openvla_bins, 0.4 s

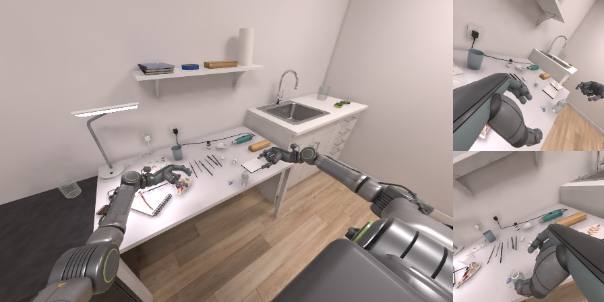R 199 60 884, -82 51 27, -8 -56 82, 43, tips 18 14 148, 18 98 149, 7 52 89, -12 48 79, -26 47 71. L -203 141 803, 88 39 26, 0 56 -83, 66, tips 18 -14 148, 28 -98 149, 8 -98 149, -12 -48 79, -26 -46 71. Head -32 34. Camera 727, 0 -83 -56

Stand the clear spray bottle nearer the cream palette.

128 148 142 128 128 128 97 128 128 128 128 128 128 128 128 128 128 128 128 128 128 128 128 148 142 128 128 128 149 128 128 128 128 128 128 128 128 128 128 128 128 128 128 128 128 128
